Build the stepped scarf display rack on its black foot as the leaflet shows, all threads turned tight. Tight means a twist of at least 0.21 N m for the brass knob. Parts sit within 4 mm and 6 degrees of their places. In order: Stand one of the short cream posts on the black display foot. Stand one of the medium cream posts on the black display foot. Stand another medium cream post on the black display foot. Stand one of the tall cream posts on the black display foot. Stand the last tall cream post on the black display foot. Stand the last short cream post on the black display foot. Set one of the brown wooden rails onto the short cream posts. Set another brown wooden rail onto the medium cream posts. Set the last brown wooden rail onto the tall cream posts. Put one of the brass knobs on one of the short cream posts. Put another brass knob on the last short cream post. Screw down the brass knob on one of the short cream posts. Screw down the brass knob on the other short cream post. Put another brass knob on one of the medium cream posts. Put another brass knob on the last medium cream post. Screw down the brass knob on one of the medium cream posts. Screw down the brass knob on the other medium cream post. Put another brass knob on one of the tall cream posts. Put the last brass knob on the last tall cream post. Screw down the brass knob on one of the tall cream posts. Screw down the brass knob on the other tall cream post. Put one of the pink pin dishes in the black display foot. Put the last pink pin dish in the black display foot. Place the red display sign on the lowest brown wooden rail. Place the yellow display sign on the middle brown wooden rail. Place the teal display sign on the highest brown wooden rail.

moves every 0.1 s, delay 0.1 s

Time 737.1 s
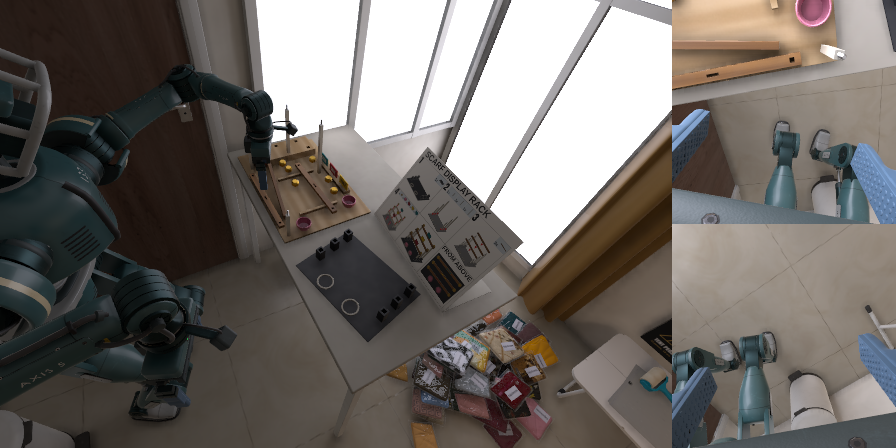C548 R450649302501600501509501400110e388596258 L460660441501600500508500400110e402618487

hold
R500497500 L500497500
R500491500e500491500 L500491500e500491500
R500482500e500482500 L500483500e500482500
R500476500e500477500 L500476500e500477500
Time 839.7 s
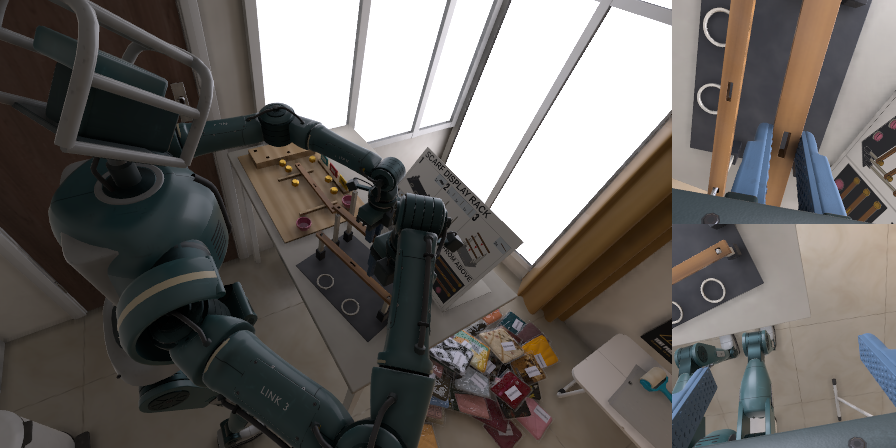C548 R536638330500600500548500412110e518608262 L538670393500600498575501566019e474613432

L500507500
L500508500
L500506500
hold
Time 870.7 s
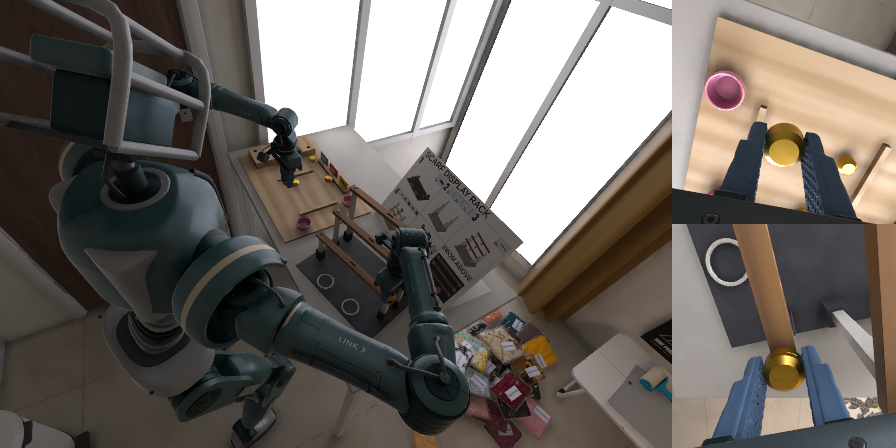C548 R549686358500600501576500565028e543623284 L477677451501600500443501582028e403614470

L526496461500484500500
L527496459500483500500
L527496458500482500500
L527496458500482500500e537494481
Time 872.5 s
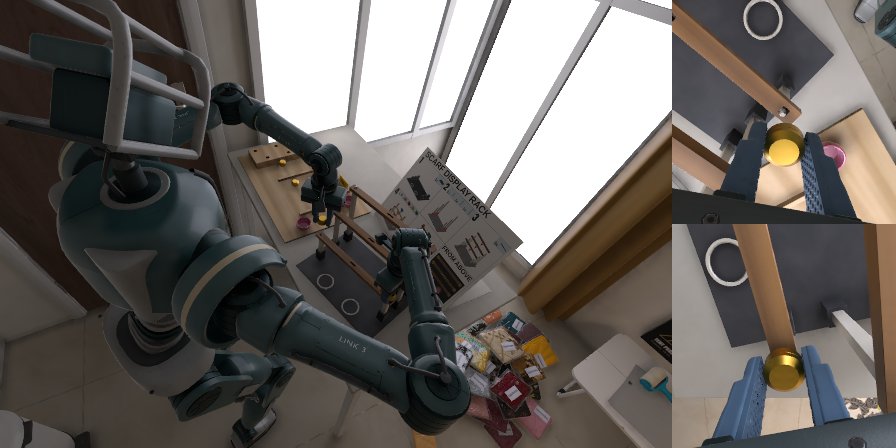C548 R549686358500600501576500565028e543623284 L504674409501600499406501533028e441611450

hold
hold
L501511500
L501521501500500501500
L501522500
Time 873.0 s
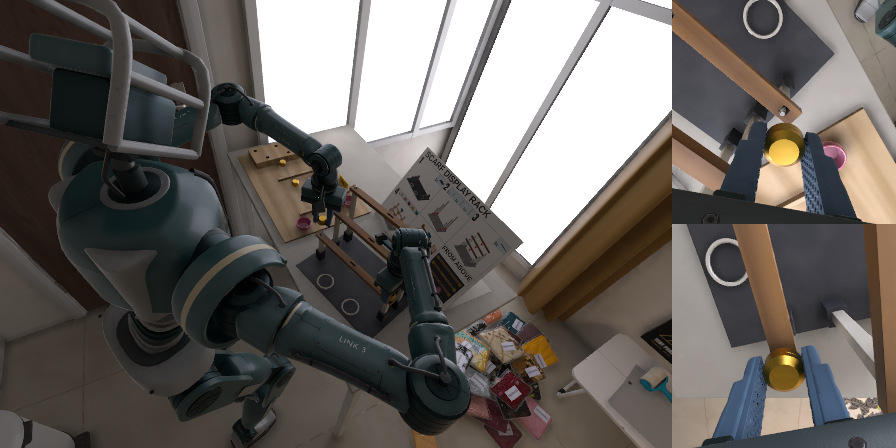C548 R549686358500600501576500565028e543623284 L504676409501600499406501533028e441612450

L501517498
L500512497
L500508497
L500507498
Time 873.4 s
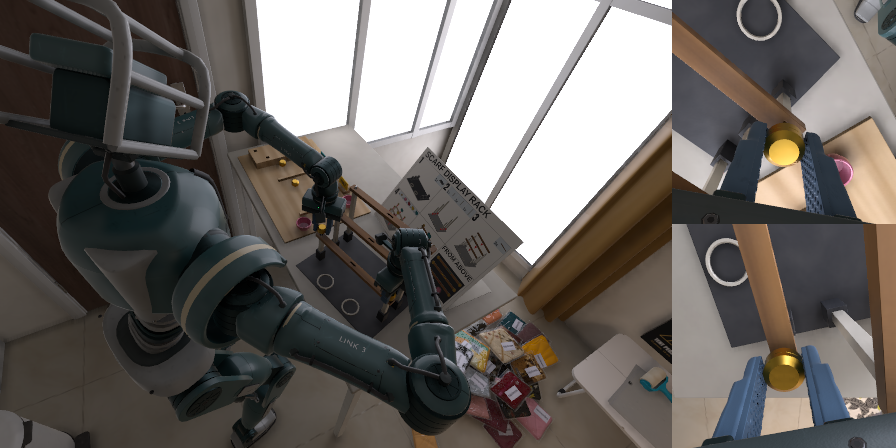C548 R549686358500600501576500565028e543623284 L505684409500600499406500533028e443616450

L500507500
L500504501
hold
hold
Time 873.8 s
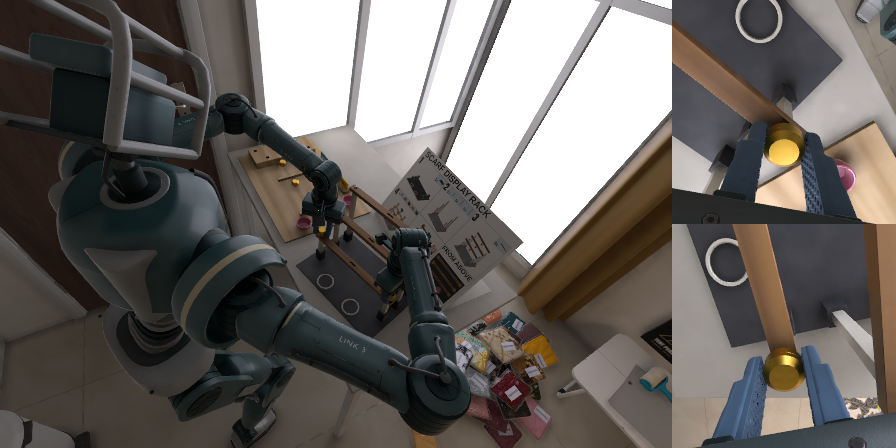C548 R549686358500600501576500565028e543623284 L505686408500600499406500533028e443617449

R500502500500516500500 L500502500500522500500
R500502500500533500500 L500502500500544500500
R500502500500540500500 L500502500500553500500
R500502500500541500500 L500502501500554500500
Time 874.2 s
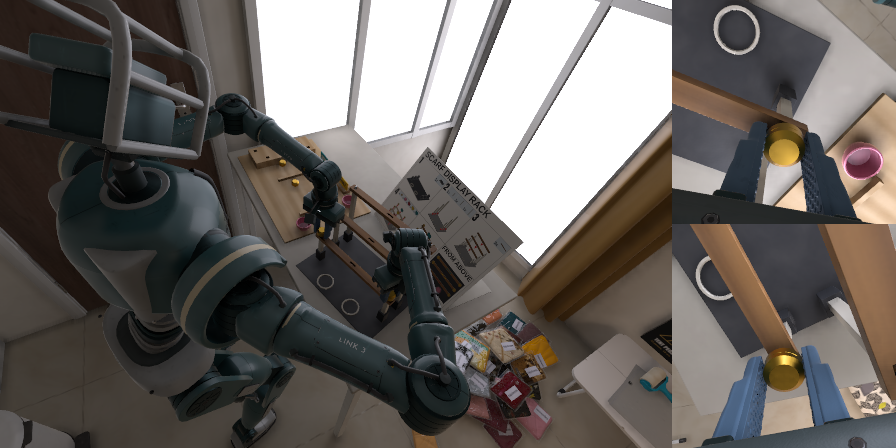C548 R549686358500600501592500539028e543623284 L505686408500600499427501568028e443618450

R500502499500541500500 L500502501500553500500
R500502499500541500500 L500502500500554500500
R500502500500541500500 L500502500500554500500
R500502500499541500500e501498500 L500502500500554500500
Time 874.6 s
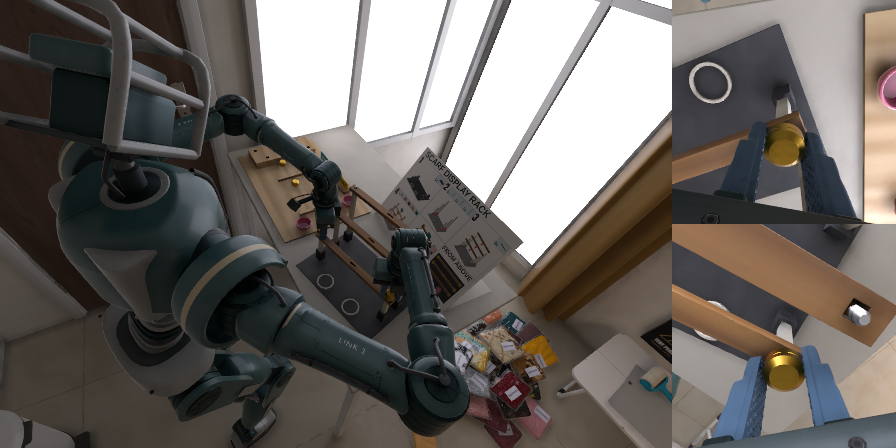C548 R549686358500600501598500479028e542624284 L505686408500600499497501600028e443619450

R500502500500541501500 L500502500500554500500
R500502500500541500500 L500502501500554500500
R499502500500541500500 L500502501500554500500
R499502500500541500500 L500502501500554500500
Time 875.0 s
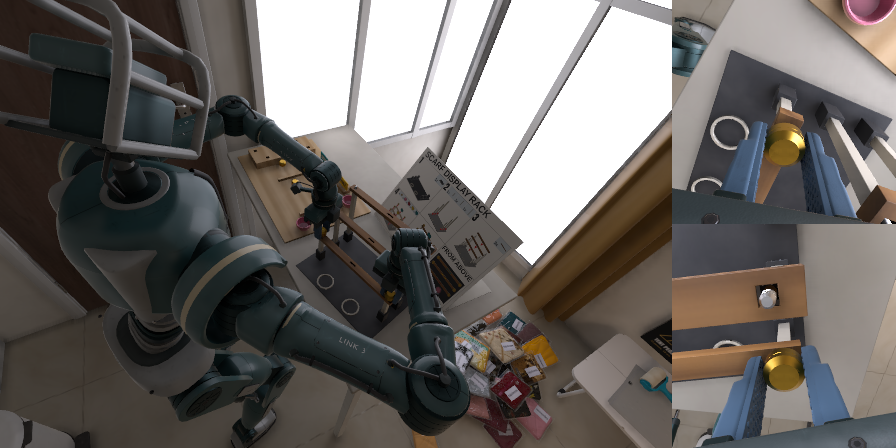C548 R549686358500600501569500427028e543623284 L505686408500600499570500572028e443619450

R499502500500541501500 L500502500500554500500
R499502500500541501500 L500502500500554500500
R499502500500541500500 L500501500500554500500
R499502500500541500500e501497502 L500501500500554500500
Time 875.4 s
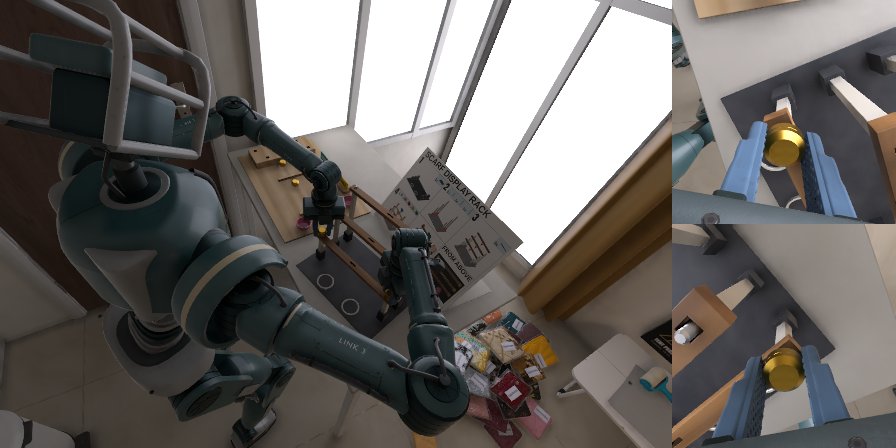C548 R549686358500600501515501401028e543624284 L505686408500600499600500500028e443620450

R499502500500541501500 L500501500500554500500
R499502500500541501500 L500501501500554500500
R499502500500541500500 L500501501500553500500
R499502500500541500500 L500501500500553500500
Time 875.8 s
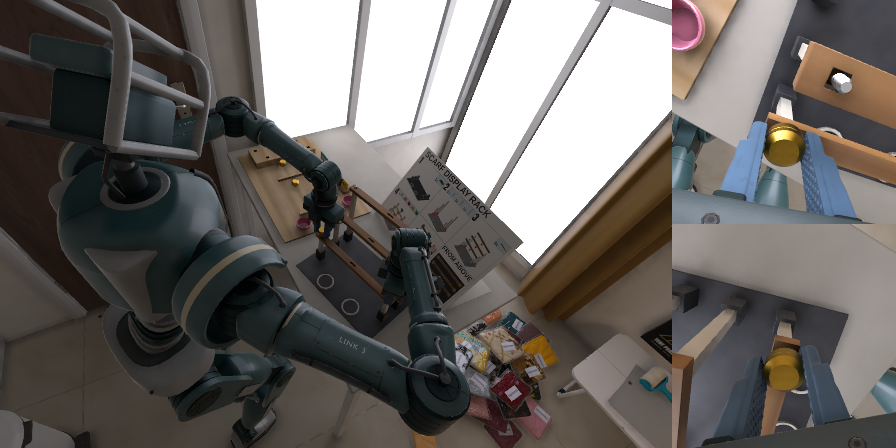C548 R549686358500600501456501410028e543623284 L504686408500600499570499428028e443620450

R499502500500541501500 L500501500500553500500
R500502500500541501500 L500501500500554500500
R499502500500541500500 L500501500500554500500
R499502500500538500510 L500501500500550500510
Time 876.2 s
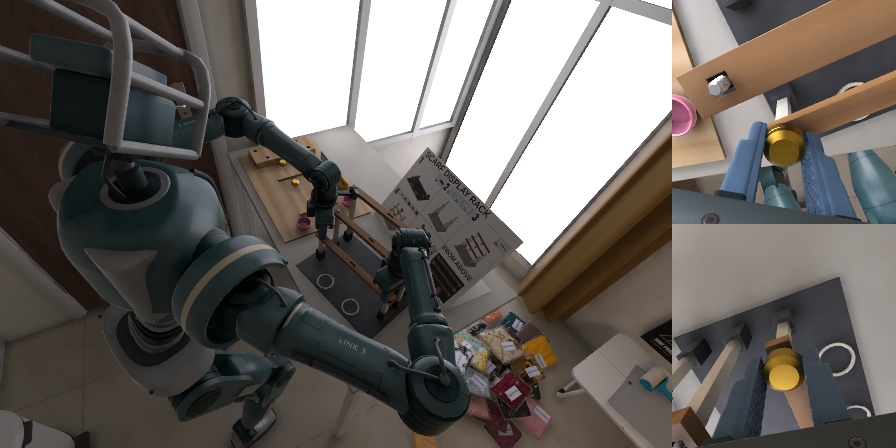C548 R549686358500600501413500451028e543624284 L504686408500600499497499400028e442620450

R499502500500524500508 L500501500500531500509
hold
hold
R500499500500496501500 L500500500500496500500
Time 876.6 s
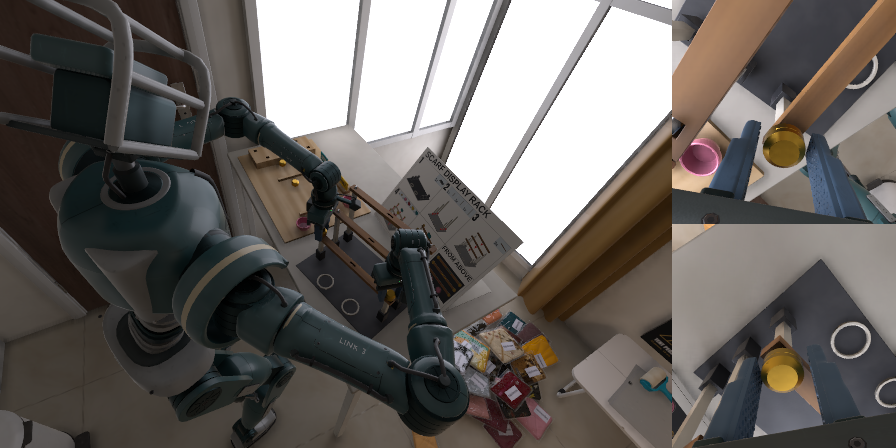C548 R549687358500600501402500478036e543624284 L504686408500600499461500408037e442621450

R500500500500477501500 L500500500500477500500
R501500500500457500500e500498500 L500500500500457500500e502496500
R500500500500447500500 L500500500500447500500
R500500500500446500500 L500500500500445500500
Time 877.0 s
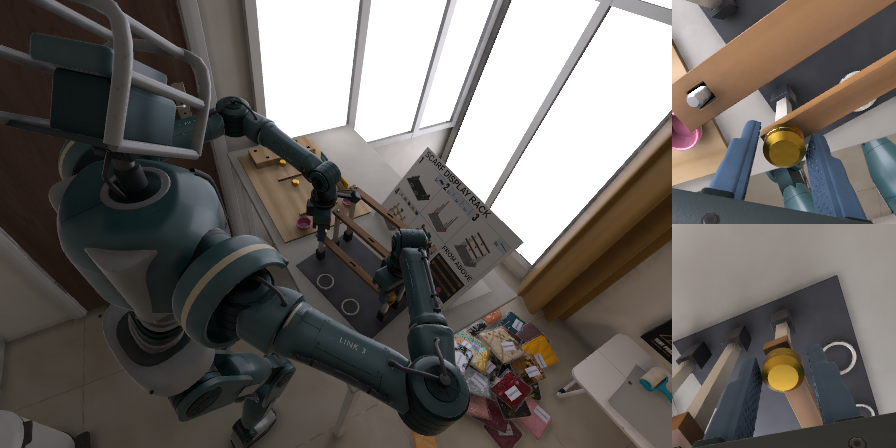C548 R549687358500600500420500439036e543624284 L504686408500600499502499400037e442620450

R500501500500445500500 L500501500500445500500
R500500500500445500500 L500500500500445500500
R500500500500445501500e501495500 L500500500500445500500
R500500500500445501500 L500500500500445500500
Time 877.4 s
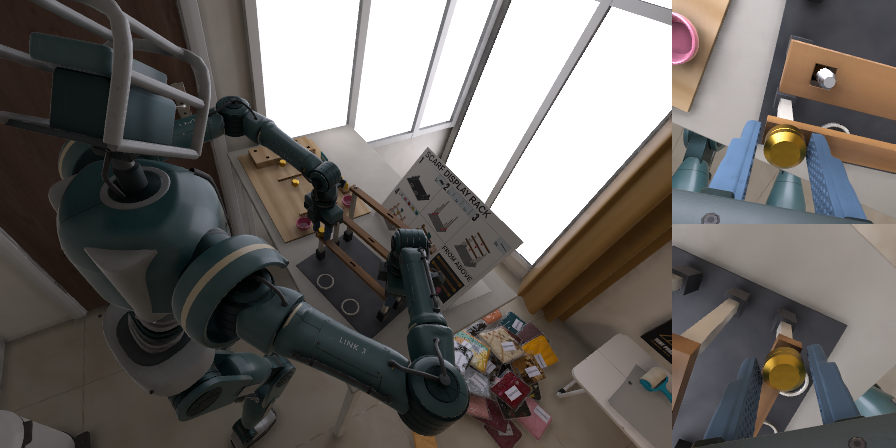C548 R549687358500600500491500400036e543624284 L504686408500600500575499434037e443620450

R501499500500446500500 L500500500500446500500
R500500499500445500500 L500500500500445500500
R500500500500445500500 L500500500500445500500
R500500500500445500500 L500500500500445500500
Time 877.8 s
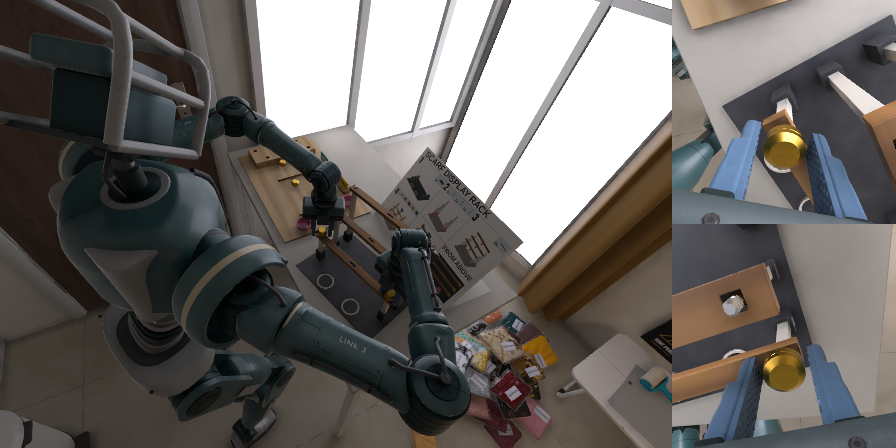C548 R549687358500600501566501425036e543623284 L504686408500600500599500510037e443620450

R500501500500445500500 L500500500500445500500e501497500
R500501500500445500500 L500500500500445500500
R500500500500445500500 L501500500500445500500
R500500500500445500500 L500500500500445500500
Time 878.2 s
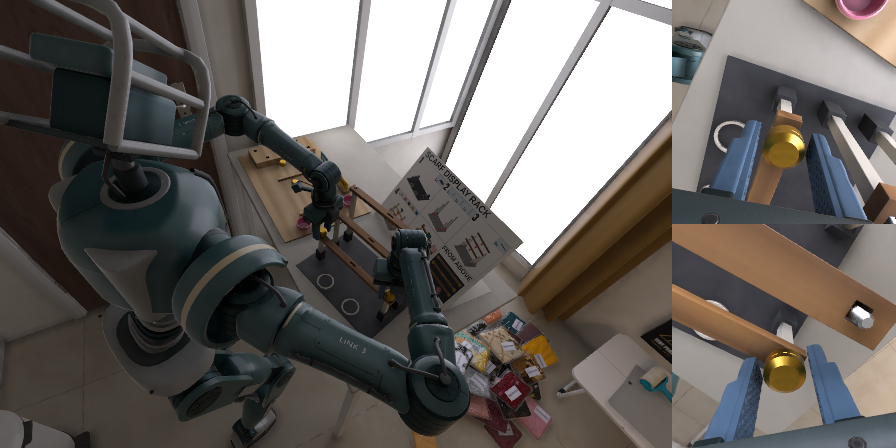C548 R549687358500600501600500498036e543623284 L504686408500600499560500580037e443619450

R500500500500445500500e501496502 L500500500500445500500
R500500500500445500500 L500500500500445500500
R500499500500445500500 L500500500500445500500
R500500500500445500500 L500500500500445500500
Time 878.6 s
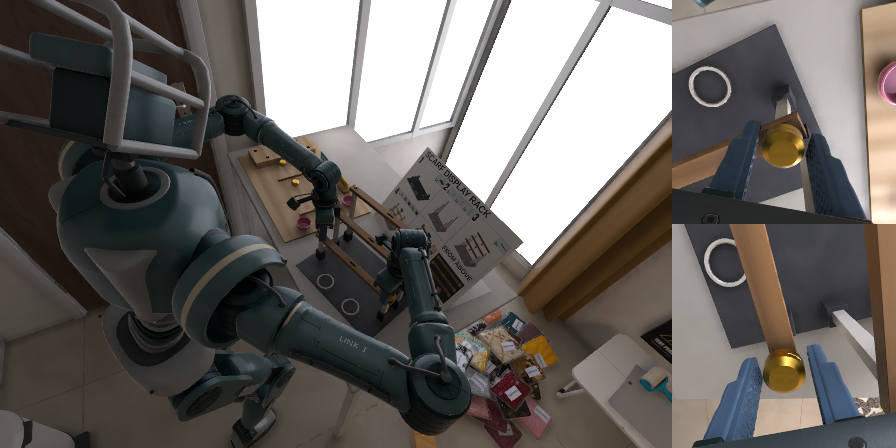C548 R549687358500600501570500572036e543622284 L504686408500600499482501598037e443619450

R500500500500445500500 L500500500501445500500
R500500500500445500500e500501500 L500500500501446501500e501495499
R500500500500445500500 L500500500500445500500
R500500500500445500500 L500500500500445500500
